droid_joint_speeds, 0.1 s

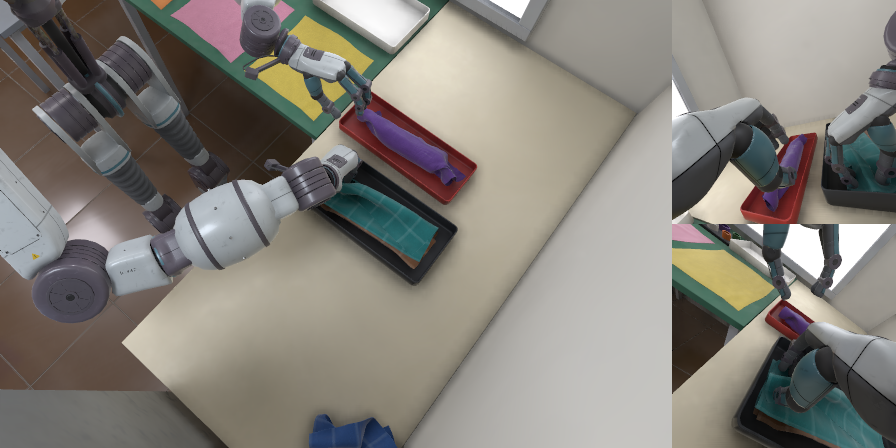R joints 47 15 -70 93 61 -60 -30, 484 209 29, -1 1 -100, -4 100 1, 30, tips 21 32 153, 30 83 155, 6 83 154. L joints -26 55 -17 136 -43 -59 104, 418 328 134, 59 0 -81, -73 -41 -54, 44, tips 22 -26 153, 30 -90 155, 6 -91 154. Torso joints 569. Base. Camera 784 -165 1047, -21 27 -94, 78 63 0

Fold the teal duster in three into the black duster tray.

[0.00, 0.02, 0.01, -0.02, 0.02, 0.01, -0.04, 0.65, 0.000, 0.000, 0.000, 0.000, 0.000, 0.000, 0.000, 0.000, 0.000, 0.00, 0.00, 0.00, 0.00, 0.00, 0.00, 0.00, 0.63, 0.000, 0.000, 0.000, 0.000, 0.000, 0.000, 0.000, 0.000, 0.000, 0.000, 0.000, 0.000, 0.00]
